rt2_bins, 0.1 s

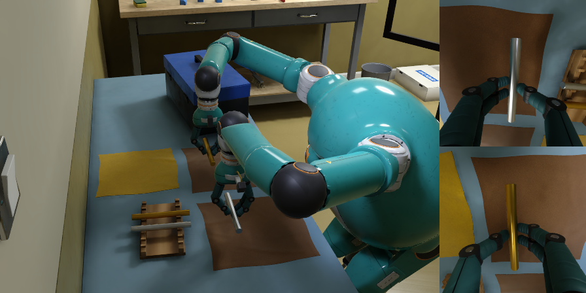R 440 -168 67, 0 0 -100, -100 -7 0, 10, tips 0 -14 145, 12 14 146, -12 14 146. L 409 136 71, 0 0 -100, 100 6 0, 10, tips 0 15 145, 12 -13 147, -12 -13 147. Base. Camera 548 1032 788, -10 -86 -51, -99 12 0

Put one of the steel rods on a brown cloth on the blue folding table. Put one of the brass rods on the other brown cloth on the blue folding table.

0 127 127 124 128 128 129 255 128 128 128 128 128 128 128 128 128 127 128 124 128 128 128 255 128 128 128 128 128 128 128 128 128 128 128 128
